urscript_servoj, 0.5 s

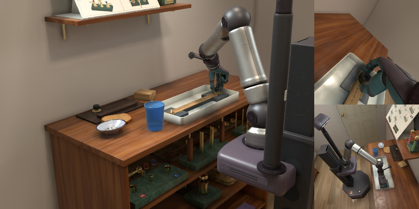R joints 16 27 -16 94 -33 43 77, 491 -326 49, 0 1 -100, 10 -100 -1, 38, tips 15 20 124, 24 73 125, 7 74 125, -10 41 65, -21 39 59. Torso joints 505. Base. Camera -575 1205 642, 65 -68 -34, -73 -68 -3
servoj([0.2750, 0.4761, -0.2842, 1.6351, -0.5830, 0.7508, 1.3423])
rq_move(153)
set_thumb([0.015, 0.020, 0.124])
set_index([0.024, 0.073, 0.125])
set_middle([0.007, 0.074, 0.125])
set_ring([-0.010, 0.041, 0.065])
set_little([-0.021, 0.039, 0.059])
set_torso([0.505])
set_base([0.000, 0.000, 0.0000])

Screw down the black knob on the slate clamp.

servoj([0.9408, 0.3970, 0.3139, 1.7562, -0.2240, 0.3702, 0.1205])
rq_move(152)
set_ring([-0.010, 0.040, 0.066])
set_little([-0.021, 0.039, 0.060])
set_base([0.000, 0.000, 0.0001])
